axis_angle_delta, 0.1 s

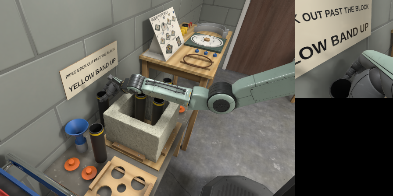R 941 90 205, 59 34 -73, 50 -86 0, 35, tips 19 19 149, 19 93 150, 8 53 89, -13 48 79. Base. Camera 416 674 800, 33 -71 -62, -89 -46 6

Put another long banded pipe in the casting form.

position: 0.0 -0.1 0.1; gripper: 1.8; thumb: 0.3 3.7 -1.0; index: 0.5 -3.6 -1.0; middle: 0.0 0.0 -0.4; ring: 0.0 0.0 -0.4
base: 0.0 0.0 0.0
